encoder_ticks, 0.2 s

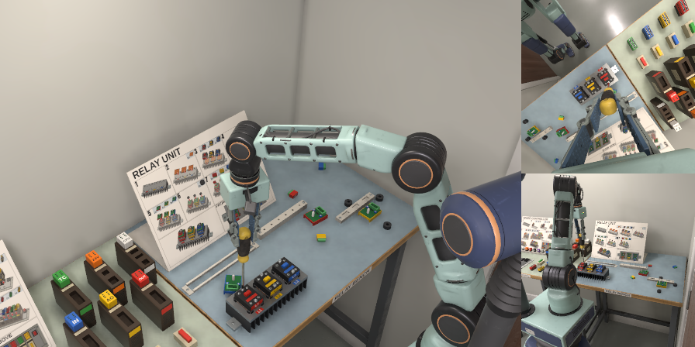R joints -11 23 21 83 -9 76 -133, 494 224 274, 0 -2 -100, 24 97 -1, 31. Torso joints 366. Base. Camera -337 883 1382, 58 -49 -65, -62 -78 4
1921,2315,2286,2987,1941,2911,532,31,366,0,0,2048

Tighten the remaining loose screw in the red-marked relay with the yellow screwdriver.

1930,2318,2297,2997,1938,2899,477,22,366,0,0,2048
